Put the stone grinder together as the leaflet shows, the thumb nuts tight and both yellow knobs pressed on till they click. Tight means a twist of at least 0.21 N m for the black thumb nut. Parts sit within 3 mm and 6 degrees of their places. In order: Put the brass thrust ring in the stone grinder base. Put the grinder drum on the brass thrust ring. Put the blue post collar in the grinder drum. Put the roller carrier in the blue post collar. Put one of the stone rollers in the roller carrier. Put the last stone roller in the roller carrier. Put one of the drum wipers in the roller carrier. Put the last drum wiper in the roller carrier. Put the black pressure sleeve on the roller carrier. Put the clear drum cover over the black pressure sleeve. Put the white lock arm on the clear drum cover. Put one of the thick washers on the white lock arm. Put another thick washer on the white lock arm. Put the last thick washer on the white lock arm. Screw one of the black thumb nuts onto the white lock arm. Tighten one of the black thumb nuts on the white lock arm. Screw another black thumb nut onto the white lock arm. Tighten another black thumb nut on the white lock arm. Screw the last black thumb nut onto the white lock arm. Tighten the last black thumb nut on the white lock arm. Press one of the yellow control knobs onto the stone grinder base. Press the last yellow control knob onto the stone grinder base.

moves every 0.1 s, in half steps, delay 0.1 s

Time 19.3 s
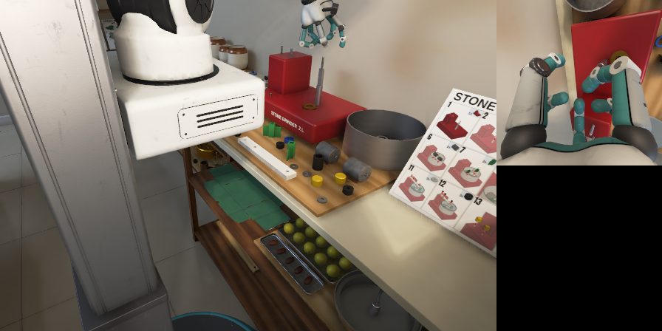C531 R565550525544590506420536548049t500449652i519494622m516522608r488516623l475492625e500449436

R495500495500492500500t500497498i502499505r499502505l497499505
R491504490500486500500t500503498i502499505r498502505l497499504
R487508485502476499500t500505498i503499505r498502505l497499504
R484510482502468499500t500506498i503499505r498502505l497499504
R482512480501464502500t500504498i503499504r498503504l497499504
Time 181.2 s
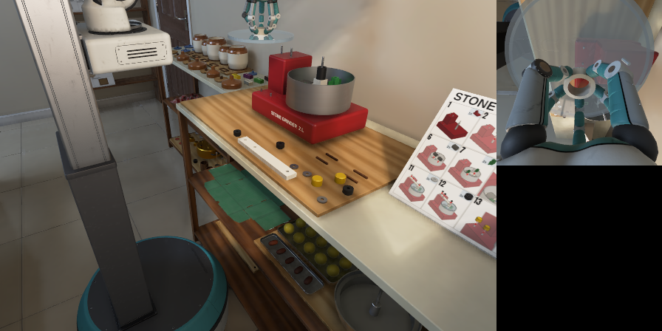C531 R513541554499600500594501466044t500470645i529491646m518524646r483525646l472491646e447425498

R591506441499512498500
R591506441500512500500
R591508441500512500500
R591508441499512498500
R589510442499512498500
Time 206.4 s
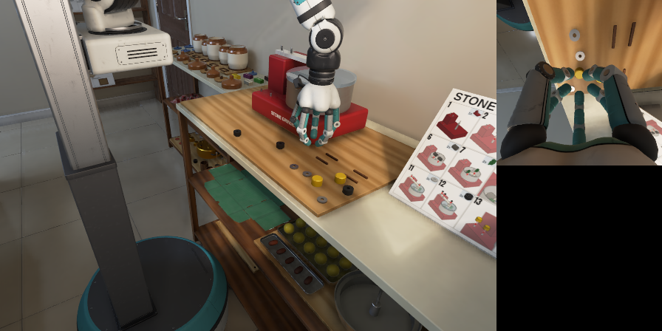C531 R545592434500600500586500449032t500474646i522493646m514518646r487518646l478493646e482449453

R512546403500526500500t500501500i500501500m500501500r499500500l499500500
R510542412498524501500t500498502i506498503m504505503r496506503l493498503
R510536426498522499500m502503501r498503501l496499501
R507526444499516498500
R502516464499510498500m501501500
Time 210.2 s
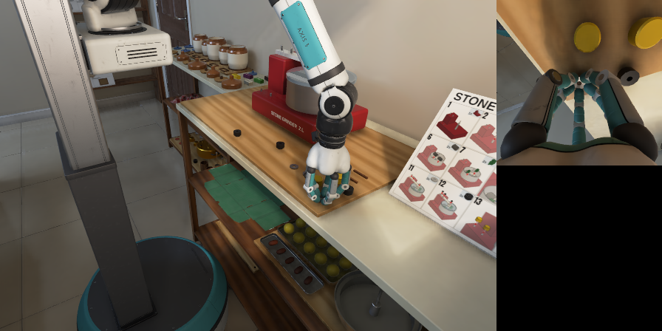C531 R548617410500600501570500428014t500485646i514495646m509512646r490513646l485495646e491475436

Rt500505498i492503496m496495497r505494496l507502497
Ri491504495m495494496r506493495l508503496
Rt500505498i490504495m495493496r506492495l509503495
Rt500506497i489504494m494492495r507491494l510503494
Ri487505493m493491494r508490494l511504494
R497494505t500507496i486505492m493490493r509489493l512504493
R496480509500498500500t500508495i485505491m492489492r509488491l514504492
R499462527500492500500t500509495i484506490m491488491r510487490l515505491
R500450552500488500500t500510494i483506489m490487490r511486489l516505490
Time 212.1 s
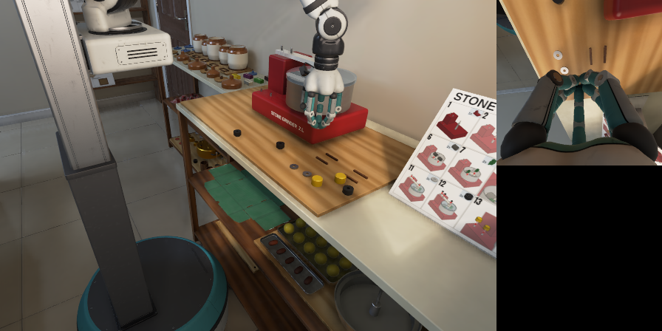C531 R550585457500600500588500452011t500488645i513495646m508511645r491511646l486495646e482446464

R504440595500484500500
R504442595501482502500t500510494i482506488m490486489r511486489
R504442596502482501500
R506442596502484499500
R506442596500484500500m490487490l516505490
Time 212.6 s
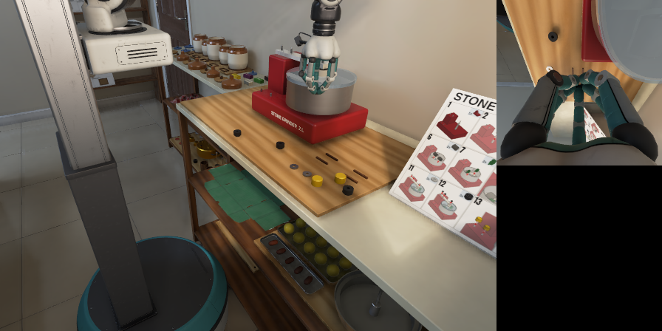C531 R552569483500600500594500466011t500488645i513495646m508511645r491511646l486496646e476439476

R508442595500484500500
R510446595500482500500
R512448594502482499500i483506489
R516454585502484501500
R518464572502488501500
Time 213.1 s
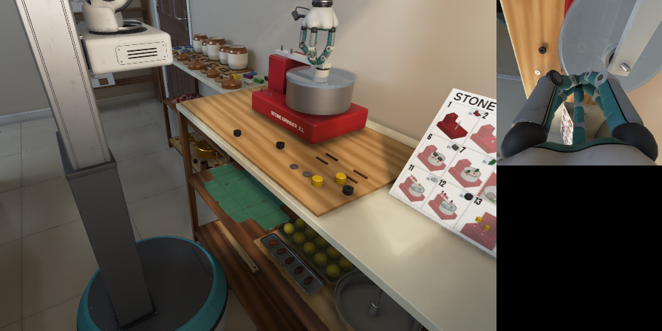C531 R554555509500600500598500482011t500488645i513495646m508511645r491511646l486495646e471437487

R522480554500490500500
R530496539500490500500
R532506526502492499500
R525510516502494499500
R515508508
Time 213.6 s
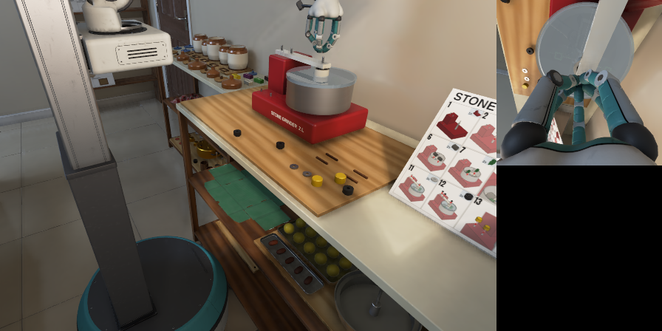C531 R561551523499600500600501491011t500488645i513495646m508511645r491511646l486495646e475442493

hold
hold
R499498498
hold
hold
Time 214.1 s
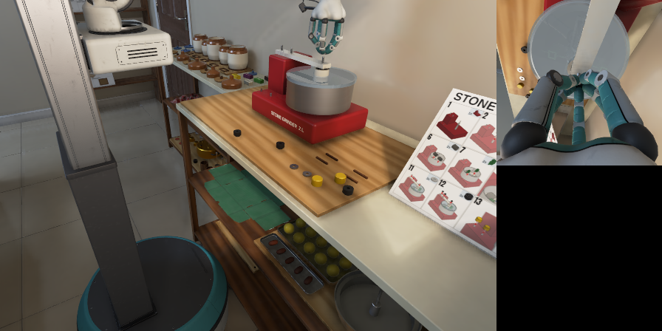C531 R563552525500600500600500493011t500488645i513495646m508511645r491511646l486495646e477444494

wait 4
R499498496
hold
R499498496
hold
hold
R499506496
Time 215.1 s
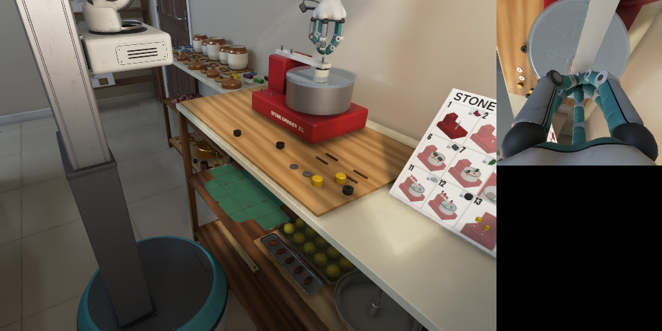C531 R564552524500600500600500493011t500488645i513495646m508511645r491511646l486495646e477444493

R499514496
R499520498
R498520499
R498524499
R499522498
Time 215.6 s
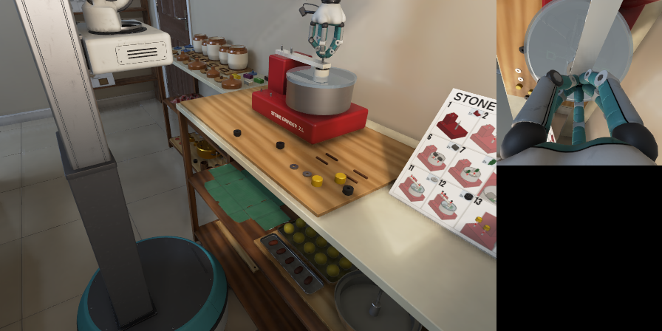C531 R564556524500600500600500493011t500488645i513495646m508511645r491511646l486495646e479446494

R499510498
hold
hold
Rt500508495i485506490m492489491r510488491l514505491
Rt500502498i493503495m496495496r505495496l506502496
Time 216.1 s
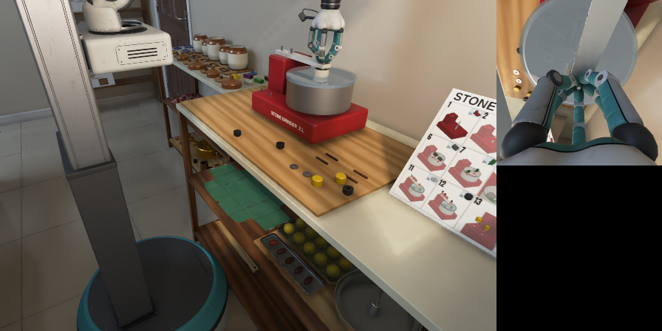C531 R564559524500600500600500493011t500488645i513495646m508511645r491511646l486495646e479447494

Rt500494501i503500499m502503500r499503500l497499500
Rt500491502i507499501m504506502r497506501l494498501
Rt500491502i507499501m505507502r496507501l493498501
Rt500496501m503505501r497504501l495499501
Ri502499500m501502500
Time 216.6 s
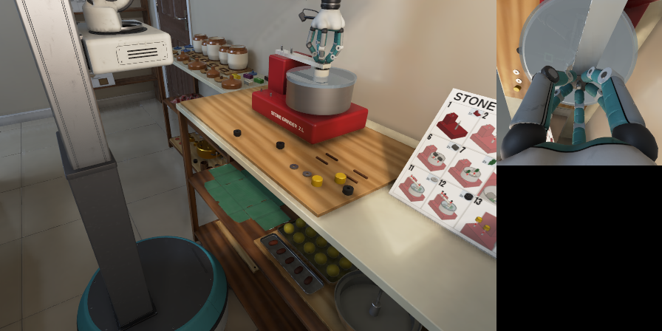C531 R564559524500600500600500493025t500479647i519494647m512516647r488517646l481494646e479447494

hold
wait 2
R497476497t500497500i503499500m502503500r498503500l497499500
R492454494500502500500t500496500
R480440487500506500500i503499500
R469440480500512500500m501501500
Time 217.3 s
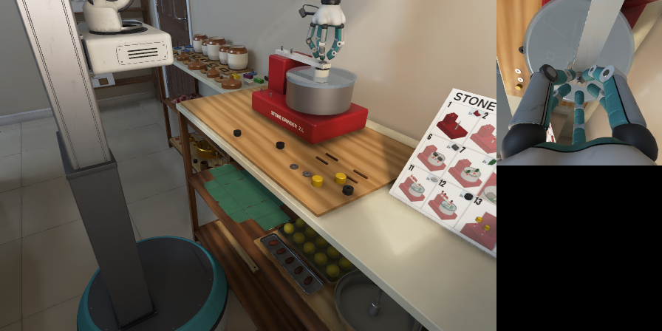C531 R563554524500600500600500492031t500476647i522493646m513519646r486519647l478493646e478445493

R470454475500514500500
R473478472500514500500
R478504458501518502500
R479522441501524502500
R478540423498528501500
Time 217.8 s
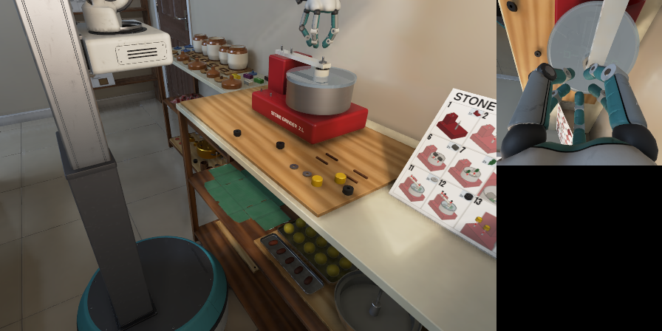C531 R556546517500600501598500479033t500475647i524492647m514520646r486520647l477493646e470436489

R477552411498532501500
R478560408500534500500
R481562410500534500500
R481564410500532500500
R483566409499532498500
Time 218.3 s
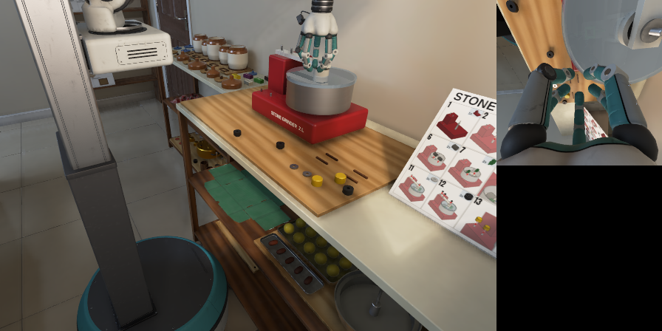C531 R551560494499600501587501452034t500475647i524492647m514520646r486520647l477493646e471436481

R485566411499532498500
R483566411498530501500
R483566411498530501500
R484566413500532500500
R486566413499532498500
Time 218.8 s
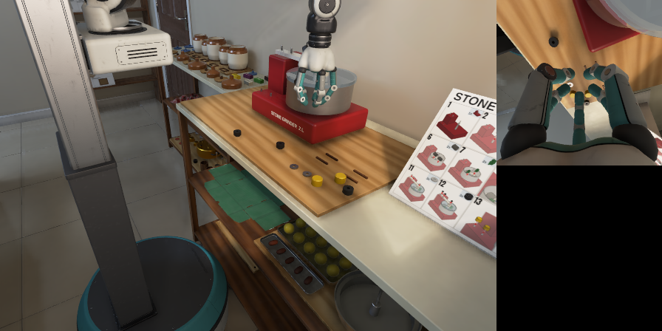C531 R547579470499600500570501428034t500475647i524492647m514520646r486520647l477493646e478442471

R486566413498530499500
R486566415498530499500
R487564418500528500500
R488556429500526500500
R489546441499520498500
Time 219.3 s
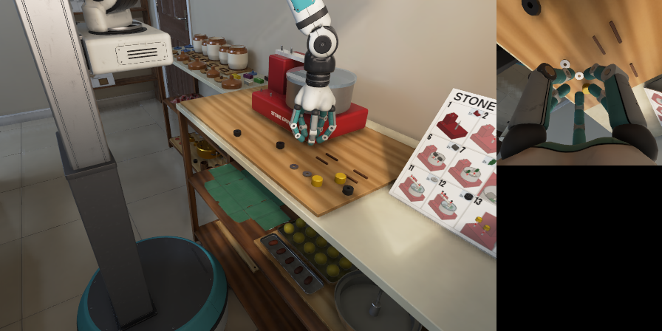C531 R544597447499600501546501411034t500475647i524492647m514520646r486520647l477493646e486452458

R491532459498514499500
R493518475498510499500
R495506489
R497500497
hold
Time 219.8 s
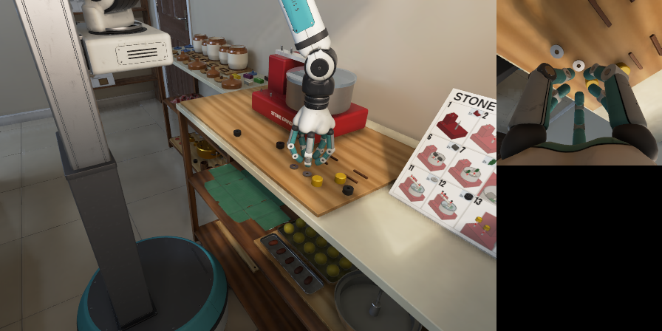C531 R543606437500600500535500406034t500475647i524492647m514520646r486520647l477493646e488458452

hold
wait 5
R499498502
hold
R497498503
hold
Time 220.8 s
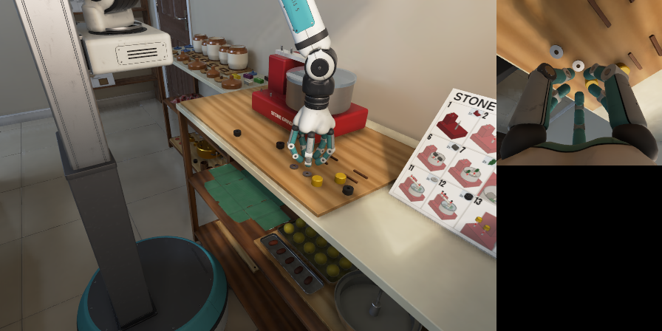C531 R543606437500600500535500406034t500475647i524492647m514520646r486520647l477493646e489458452

hold
R500516508
R500536515
R498546515500502500500
R498544507
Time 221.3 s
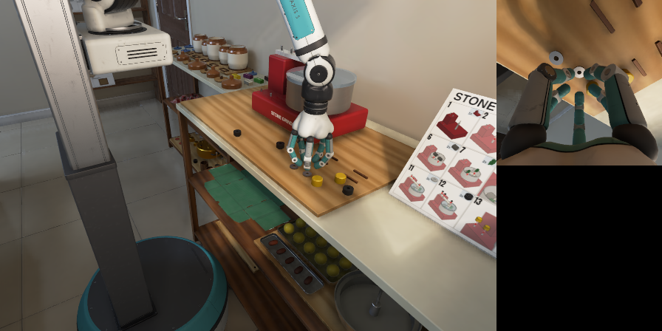C531 R543611439500600500535500406034t500475647i524492647m514520646r486520647l477493646e490461452

R498536501
R498524499
R498510501
hold
hold
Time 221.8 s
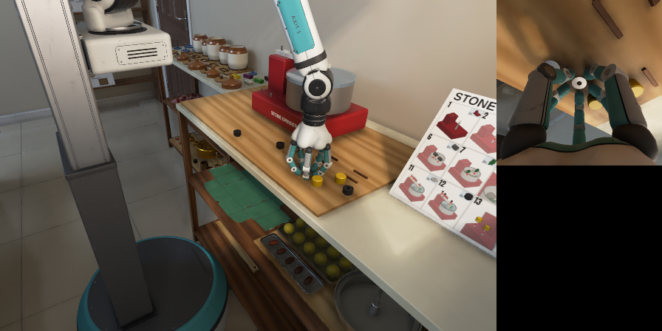C531 R543618440500600500534500406033t500475647i524492646m514520646r486520647l477493646e494467452

Rt500503500i497501500m498498500r502497500l503501500
Rt500507500i494502500m496495500r504494500l506502500
Rt500510500i491503500m495492500r506492500l509503500
Rt500505500i495502500m497496500r503496500l505501500
Rt500505500i495502500m497496500r503496500l505501500
Rt500504498i495502497m496495497r503495497l506502497
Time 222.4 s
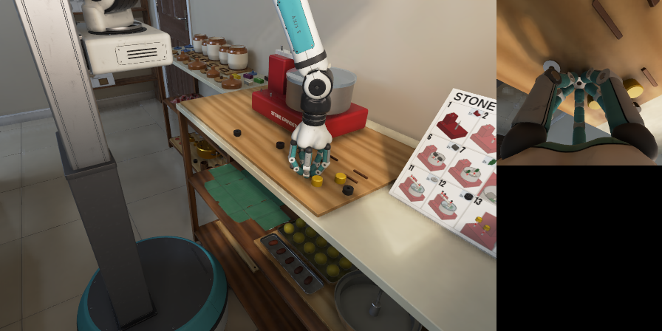C531 R543618440500600500534500406019t500483647i516495647m511514647r490514647l483495647e493467452

Rt500506497i493502496m495494496r505493496l507503496
hold
Rt500505498i494502497m496494496r504494496l507503496
Rt500504498i493502496m495493496r505493496l509503496
Rt500505498i491503496m494492495r506492495l510504495
Rt500506497i490503495m493491494r507491494l511504494
Ri489504494m493490493r507490493l512504493
R496490501500498500500t500507495i488504492m492489492r508489492l513505492
R496468501500496500500t500508495i487504492m491488492r509488491l514505491
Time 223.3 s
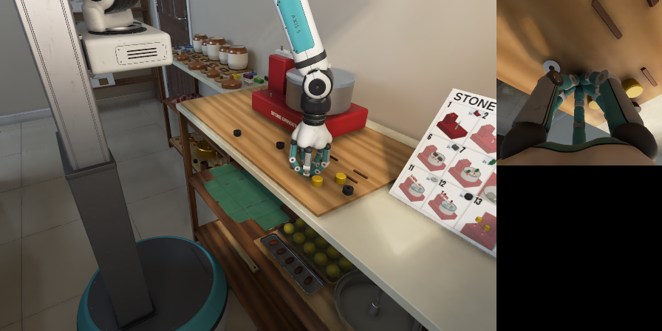C531 R543617440500600500534500406011t500488645i513496645m509512646r492511646l486495646e493467452

R497444505500492500500t500509495i486505491m491487491r509487491l515505491
R497428511500490500500t500510495i485505491m490486490r510486490l516506490
R498424521500488500500t500511494i483505490m489486489r511485489l518506489
R496426530500486500500t500511493i482506489m489485488r511484488l519507488
R498430538500486500500
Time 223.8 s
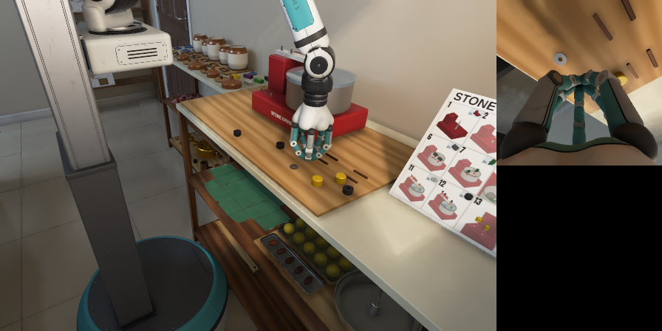C531 R543603442500600500541500409011t500488645i513496646m508511646r492511646l486495646e488456455

R497430549501484502500i483505489m489486489r511485489l518507488
R498432559501484502500t500510494i484505490m490486490r510486490l517506489
R498434567502484499500i485505490m491487490r510487490l516506489
R496438576502482499500t500509494l516506490
R496440582500482500500t500509495i486504491m491488491r509488491l515506491
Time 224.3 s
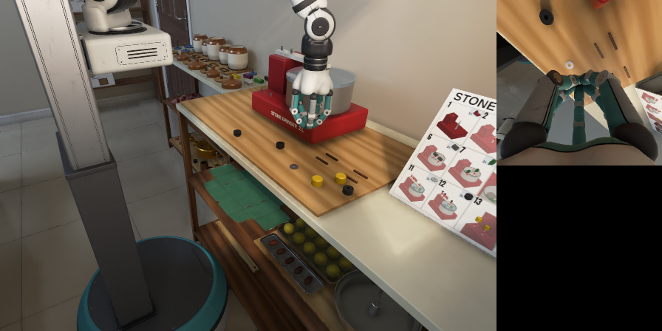C531 R543585456500600500554500416011t500488645i513496646m508511646r492511646l486495646e479443464

R496444590501482502500
R498448596501484502500
R497452599500484500500
R496456603502482499500t500508495i487504492l514505491
R496460605502482499500m492489492
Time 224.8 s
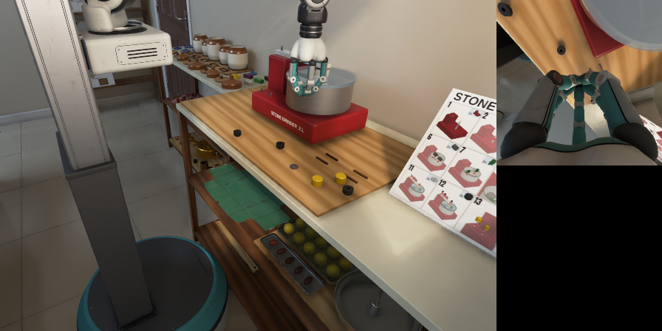C531 R543571481500600499567500426011t500488645i513496646m508511646r492511646l486495646e471435476

R498462604502484499500i488504492r508489492
R498464604501484502500
R499466606501484502500
R497468607502484499500
R497468607502484499500i487504492r509488491
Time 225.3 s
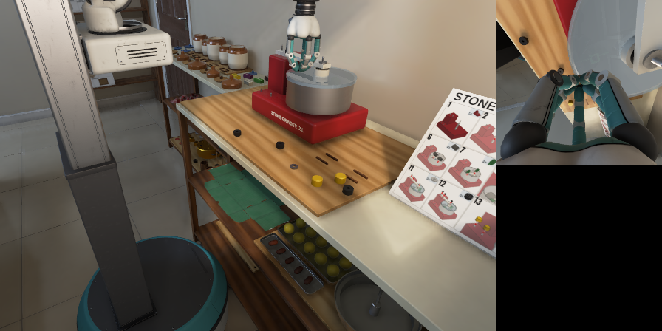C531 R542561510500600499578500437011t500488645i513496646m508511646r492511646l486495646e467434487

R497468607502482499500i486504491m491488491l515506490
R497470607502482499500
R496474605501484502500
R498474604501484502500
R498480596502484499500
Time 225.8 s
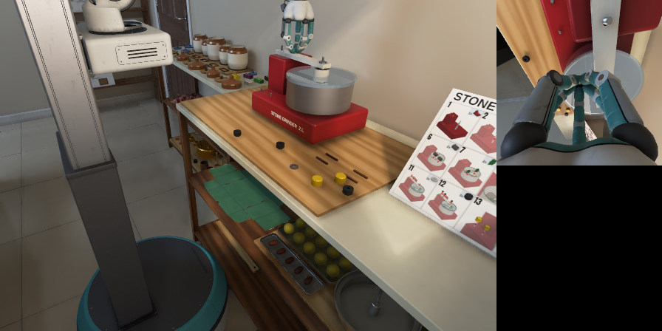C531 R541553539500600500587500450011t500488645i513496646m508511646r492511646l486495646e465436499

R498488582502484499500
R498498561502488499500
R500506537502490499500
R499506517
hold
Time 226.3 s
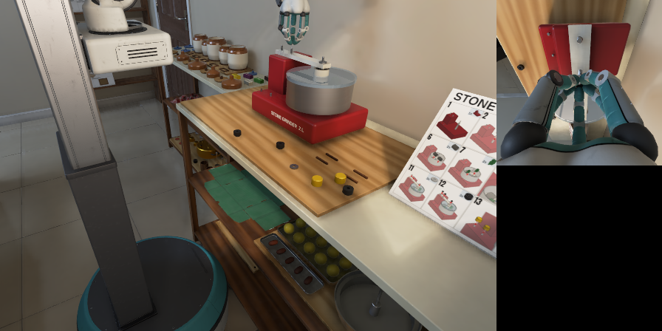C531 R541551560500600500593500462011t500488645i513496646m508511646r492511646l486495646e467441508

R499498498
hold
hold
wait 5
R500498494
hold
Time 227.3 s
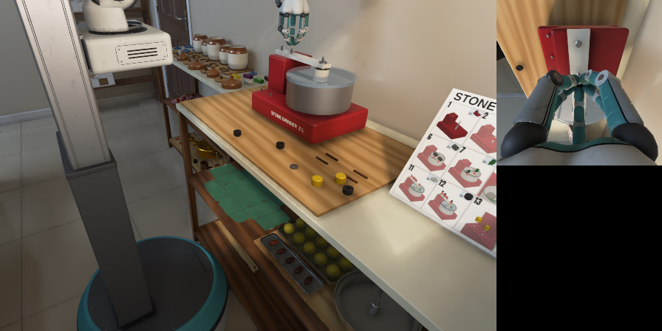C531 R541552561500600500593500463011t500488645i513496646m508511646r492511646l486495646e467442508

hold
hold
R501506496
R500516494
R501520496
R499520496
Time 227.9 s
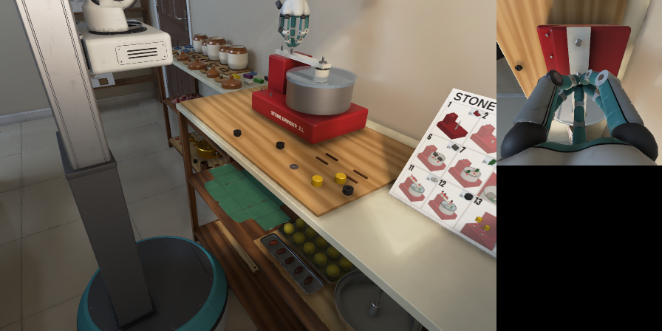C531 R541554560500600500593500463011t500488645i513496646m508511646r492511646l486495646e468442508

R499524496
R501524496t500510494i485505490m490487490r509487490
R501512496l516506489
hold
hold
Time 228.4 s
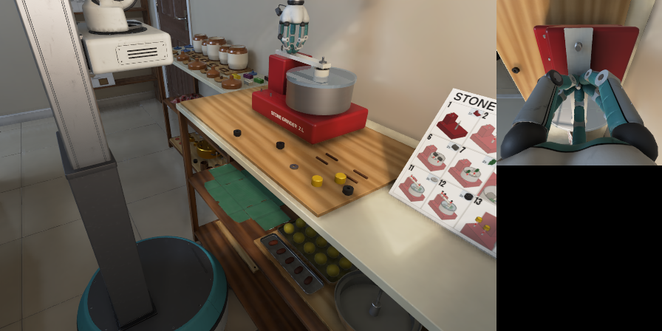C531 R541559560500600500593500463011t500487645i513495646m509511646r492511646l486495646e469444509

Rt500509495i486505491m491489491r508488491l514506491
Rt500502498i494502496m496495496r503495496l506503496
Rt500494501i503499500m502503500r498503500l497500500
Rt500492501i507499501m504506501r495506501l494499501
Rt500491502i507499501m504507502r495507502l493499501
Rt500493501i505499501l494499501
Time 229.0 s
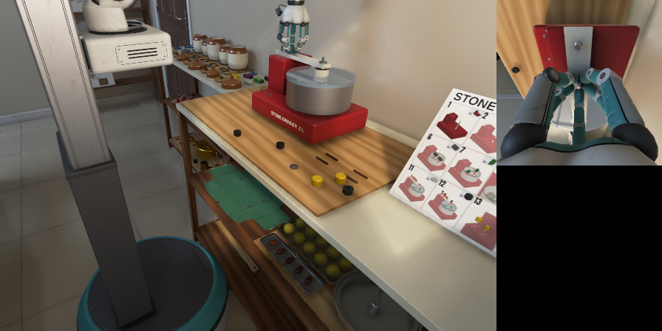C531 R541559560500600500593500463020t500481646i517494646m511514646r490514646l483494646e469444509

Rt500498500m501502500r499502500l498500500
Rt500501500
hold
hold
R495480495t500497500i503499500m502503500r498503500l497499500
R490460493
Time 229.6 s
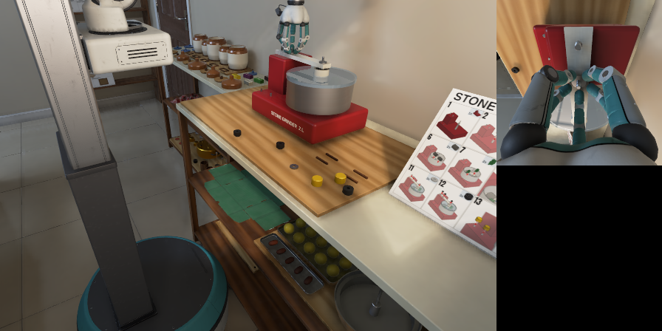C531 R541559560500600500593500463027t500479647i521493647m513517646r488517646l479494647e469444509

R472454481500506500500t500497500i503499500
R453460467500510500500
R445474461500510500500
R447486459500512500500
R458500454499512502500
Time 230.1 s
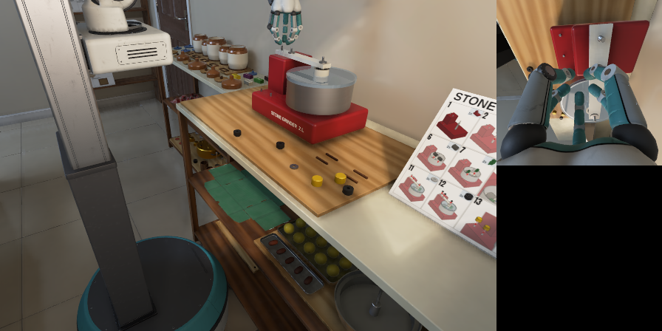C531 R531550553500600500590500457033t500475647i524492647m514520646r486520646l477493647e461435503

R470510444501512502500
R480520429500514500500
R484528415500518500500
R490536405500520500500
R495540402498520501500
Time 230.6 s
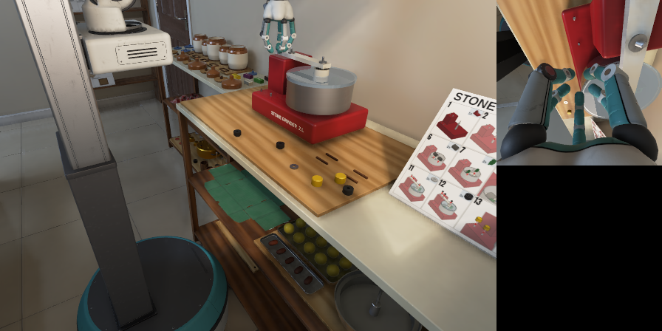C531 R525555535500600501583500444033t500475647i524492647m515520646r486520646l477493647e456429496

R501542400498518501500
R505544399500518500500
R507546398500520500500
R507546400500520500500
R510548402499518498500
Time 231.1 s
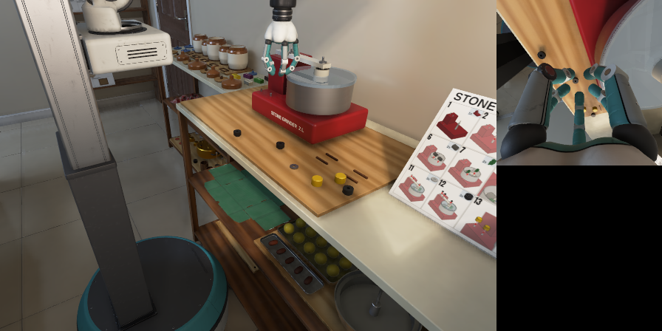C531 R526567509499600501571501430033t500475647i524492647m515520646r486520646l477493647e460429488

R512548401498518499500
R510548402498518501500
R512548403500518500500
R512550403499518498500
R512550403498518499500
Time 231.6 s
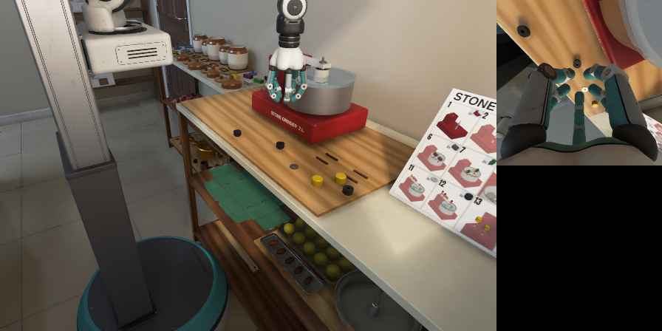C531 R530581483499600501558501419034t500475647i524492647m515520646r486520646l477493647e470434478

R511550406498518499500
R511552407500518500500
R510554410500518500500
R510554412498518499500
R509550427498516499500
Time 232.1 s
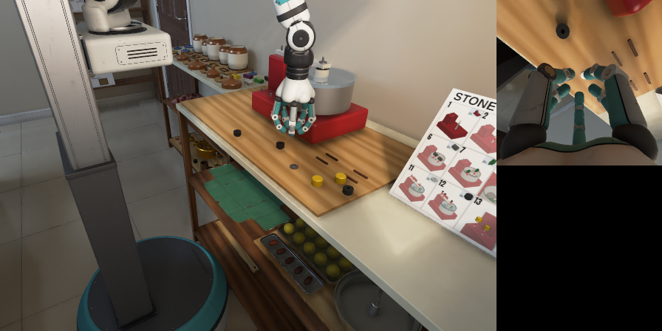C531 R533596458499600501544501410034t500475647i524492647m515520646r486520646l477493647e481444465

R505542445499514498500
R503532466499510498500
R501524481
R498512494498502501500
hold
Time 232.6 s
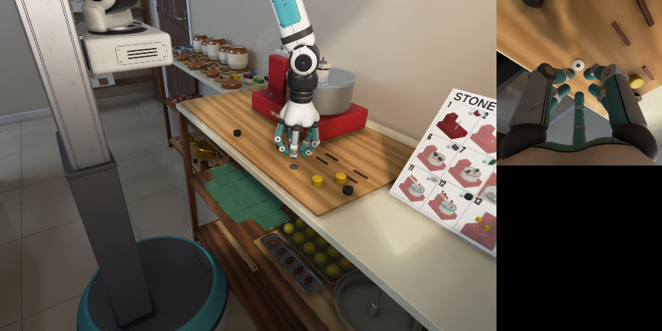C531 R535606447500600500535501406034t500475647i524492647m515520646r486520646l477493647e486453457

hold
hold
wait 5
R497498503
hold
hold
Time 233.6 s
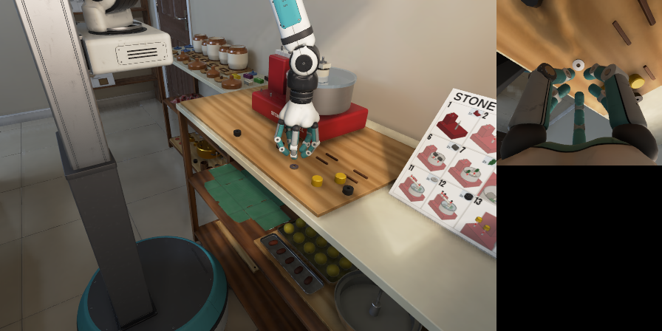C531 R535606447499600500535500406034t500475647i524492647m515520646r486520646l477493647e487454457

hold
R498518509
R499536519
R499546517
R500544508501502498500
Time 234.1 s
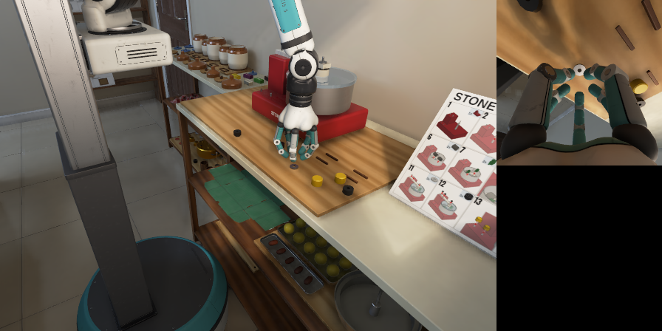C531 R535610449499600500535500406034t500475647i524492647m515520646r486520646l477493647e489457458

R498536501
R498524499499500498500
hold
R496502501
hold
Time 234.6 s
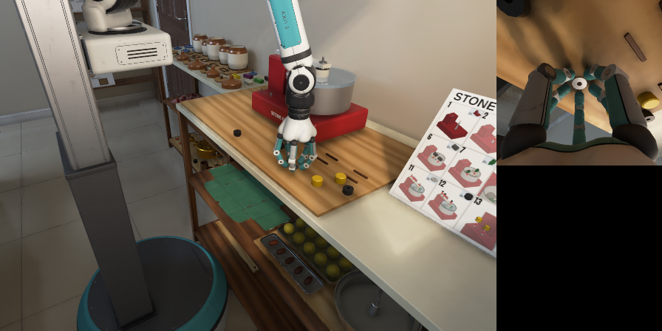C531 R535618450500600500534500406033t500475646i524493646m515520646r486520646l477493646e492463457

Rl499499500
Rr499500500
hold
Rt500501500i499500500m500499500r500499500l501500500
Rt500505500i495501500m498496500r503496500l504501500
Rt500508500i492502500m495494500r505494500l508502500
Rt500505500m495494500r504494500l507502500
Rt500507497i489504495m493491495r507491495l511504495
Rt500511494i484505491m490486491r510486491l516505491
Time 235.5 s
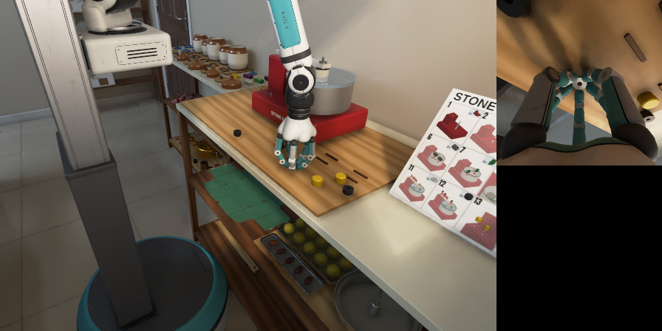C531 R535618450500600500534500406021t500482646i518494646m511515646r489515646l482494646e492463458

Rt500506497i492502496m496494496r505493496l507502496
Ri495502497r503496497l505502497
Ri493503497m496495497r504495497l506502497
Rt500503499i492503496m495494496r505494496l507503496
Rt500504498i491503495m495493495r505492495l508503495
R496498501t500505497i490504494m494492494r506491494l509503494
R496480501500498500500i489504493m493491493r507491493l511504494
R499456502500494500500t500506497i488504493m493490493r508490493l512504493
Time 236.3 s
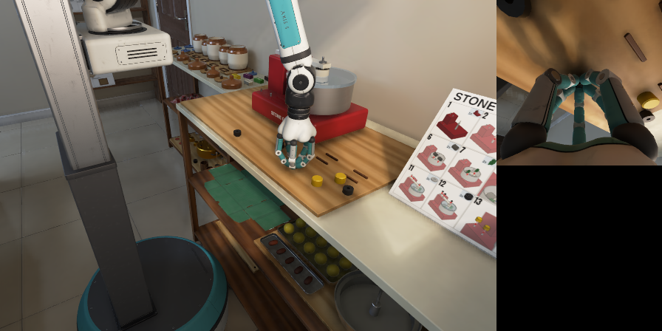C531 R535617450500600500535500406012t500487644i514495645m508512645r491512645l486495644e492463458

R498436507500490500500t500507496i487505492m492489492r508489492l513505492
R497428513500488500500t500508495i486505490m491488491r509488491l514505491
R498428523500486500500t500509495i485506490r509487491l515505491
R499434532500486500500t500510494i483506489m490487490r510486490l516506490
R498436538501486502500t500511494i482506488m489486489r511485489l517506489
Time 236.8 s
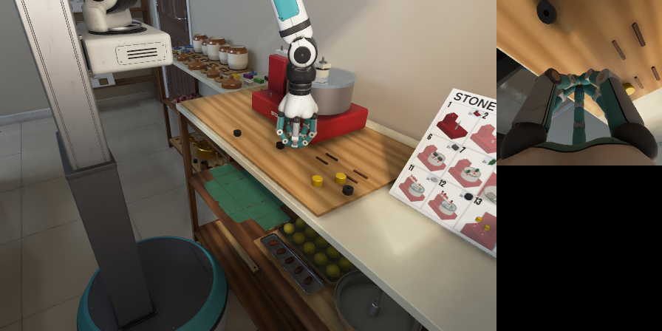C531 R535600454501600500544500410012t500487644i514495645m508511644r492512645l486495645e485451461

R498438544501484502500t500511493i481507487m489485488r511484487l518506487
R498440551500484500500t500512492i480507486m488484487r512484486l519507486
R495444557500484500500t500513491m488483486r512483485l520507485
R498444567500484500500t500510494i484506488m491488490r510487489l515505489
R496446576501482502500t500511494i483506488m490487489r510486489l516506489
